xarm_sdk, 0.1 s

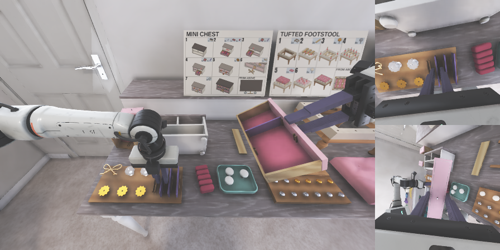R 401 -282 264, 0 82 -58, 0 -58 -82, 49. L 359 92 40, 0 0 -100, -1 -100 0, 17. Base. Head 0 42. Camera 154 0 489, 74 0 -67, 0 -100 0
right.set_servo_cartesian([400.9, -281.9, 263.6, -125.3, -0.2, 0.1])
right.set_gripper_position(329)
left.set_servo_cartesian([358.6, 92.1, 40.2, -179.9, 0.1, -0.4])
left.set_gripper_position(116)
base.move(0.0, 0.0, 0.0)
head.move(0.1, 42.1)

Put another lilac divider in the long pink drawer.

right.set_servo_cartesian([400.8, -281.9, 264.2, -125.1, -0.2, 0.1])
right.set_gripper_position(262)
left.set_servo_cartesian([358.7, 92.2, 40.2, -180.4, 0.1, -0.9])
left.set_gripper_position(3)
base.move(0.0, -0.1, 0.0)
